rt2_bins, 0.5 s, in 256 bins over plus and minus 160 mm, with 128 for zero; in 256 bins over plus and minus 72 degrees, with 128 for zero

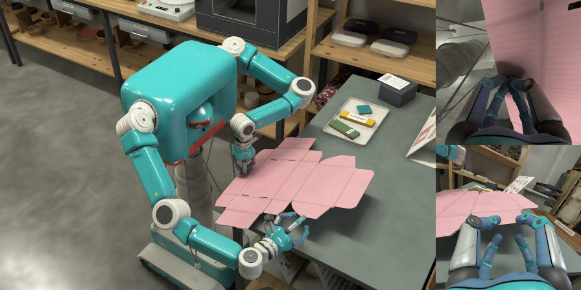R 615 -191 101, 18 98 0, 89 -16 -43, 37, tips 0 -25 123, 25 0 123, 0 25 123, -25 0 123. L 274 12 -15, 1 1 -100, 78 62 1, 0, tips 0 7 123, 8 0 122, 0 -7 122, -8 0 122. Base. Camera 1015 -1046 1206, -48 59 -65, 80 59 -6

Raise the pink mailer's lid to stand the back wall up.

0 136 155 124 128 132 127 185 128 129 128 127 128 128 128 127 128 129 128 128 128 128 128 128 128 128 255 128 128 128 128 128 128 128 128 128 128 128 128 128 128 128
